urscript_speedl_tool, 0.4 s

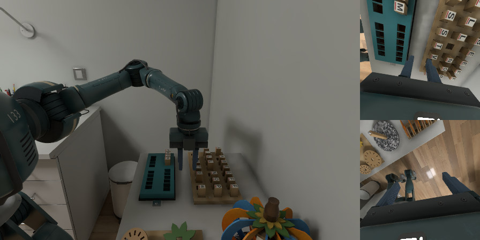R -208 142 -50, 0 100 0, -22 0 -97, 110. L 28 366 546, 0 100 -2, 100 0 4, 32. Base. Camera 432, 0 36 93, 100 -1 0

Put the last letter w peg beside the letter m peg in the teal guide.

speedl(in_tool([0.000, 0.000, 0.000, 0.00, 0.00, 0.00]), a=5) # right
rq_move(0) # right
speedl(in_tool([-0.120, 0.081, 0.020, 0.01, 0.01, 0.02]), a=5) # left
rq_move(181) # left
set_base([0.000, 0.000, 0.000])
